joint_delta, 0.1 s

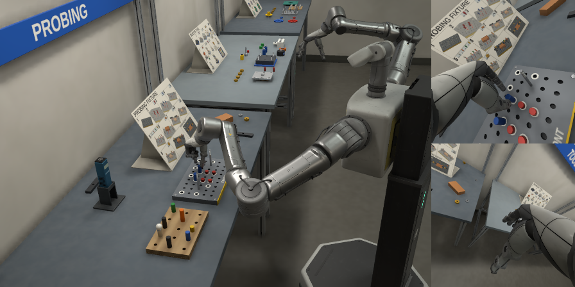R joints 9 110 19 122 98 -72 41, 509 -443 297, 0 0 -100, 100 0 0, 104, tips 9 -10 133, 25 112 135, 7 113 135, -11 113 131. L joints 33 69 -21 119 63 -76 30, 625 371 69, 0 0 -100, -96 27 0, 13, tips 15 -30 134, 17 -72 136, 7 -47 75, -11 -44 69. Torso joints 585. Base. Camera -357 1548 1000, 53 -70 -48, -81 -58 -5

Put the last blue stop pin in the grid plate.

R501499501501500498500500 L500538537506552490488501t500501500i500499500m500500502r500500502 B500500500
